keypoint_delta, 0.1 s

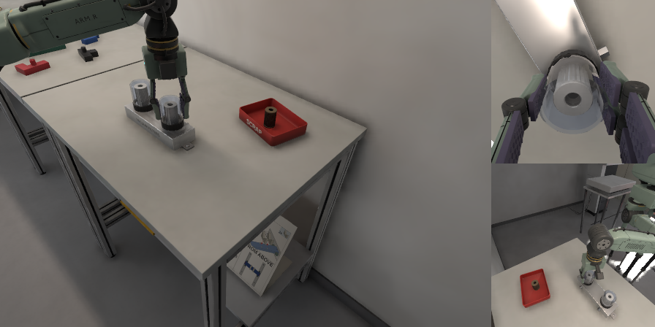R -158 394 632, 0 100 0, 94 0 35, 50. Base. Camera 1326, 3 66 75, 100 -5 0

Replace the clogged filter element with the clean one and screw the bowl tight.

R500501500502500532498500468 B500500500
